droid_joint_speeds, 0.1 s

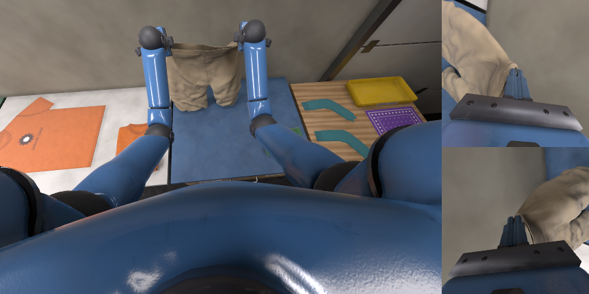R joints -4 42 87 -4 -75 -81, 802 -174 1284, 81 0 -58, -58 10 -81, 4. L joints -5 42 87 -4 -75 -80, 803 165 1283, 81 0 -58, 58 10 81, 2. Torso joints 823. Base. Head -6 67. Camera 92 -6 1724, 38 -4 -92, -11 -99 0

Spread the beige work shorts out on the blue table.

[0.00, -0.11, -0.09, 0.00, 0.14, -0.06, 0.94, 0.00, -0.14, -0.05, 0.00, 0.18, 0.01, 1.00, 0.000, 0.000, 0.000, 0.00, 0.00, 0.00]
